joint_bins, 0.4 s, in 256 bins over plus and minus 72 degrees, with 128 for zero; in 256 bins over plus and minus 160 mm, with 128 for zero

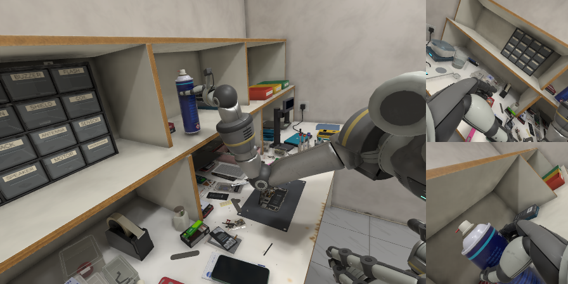R joints 93 24 8 108 -42 -84 101, 700 -520 1225, 87 -49 -1, -49 -87 2, 58, tips 13 4 104, 17 75 105, 3 75 105, -11 75 102, -24 74 92. L joints 78 51 2 144 87 -75 103, 542 111 1116, -1 -95 -32, -99 -3 13, 81, tips 13 10 103, 18 -89 104, 3 -89 105, -11 -90 102, -24 -88 86. Torso joints 99. Camera 721 241 1316, -11 -92 -37, -98 17 -12

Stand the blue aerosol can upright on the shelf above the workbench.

124 128 130 128 129 131 130 136 128 128 128 128 128 128 128 128 128 128 128 128 128 128 128 128 128 127 128 128 128 128 255 128 128 128 128 128 128 128 128 128 128 128 128 128 128 128 128
